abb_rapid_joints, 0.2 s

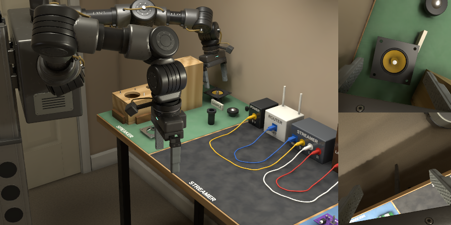R joints 18 130 -28 112 -70 32 102, 259 -627 1072, 0 0 -100, 0 100 0, 110. L joints 93 -1 -131 22 -59 47 -117, 737 170 885, 10 -22 -97, -90 -43 0, 99. Torso joints 685. Camera -123 -1767 1782, 29 85 -44, 95 -32 0
T_ROB_R: MoveAbsJ [18.4,129.5,-28.3,111.8,-70.0,32.2,101.5], vmax, fine, tool0;
T_ROB_R: g_MoveTo 110.0;
T_ROB_L: MoveAbsJ [93.3,-0.8,-131.1,22.4,-59.5,46.6,-116.5], vmax, fine, tool0;
T_ROB_L: g_MoveTo 99.0;
Set_torso [685.0];

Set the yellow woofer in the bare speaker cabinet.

T_ROB_R: MoveAbsJ [18.3,129.5,-28.2,111.8,-70.0,32.2,101.6], vmax, fine, tool0;
T_ROB_L: MoveAbsJ [92.5,-1.3,-132.5,21.7,-57.9,47.5,-115.3], vmax, fine, tool0;
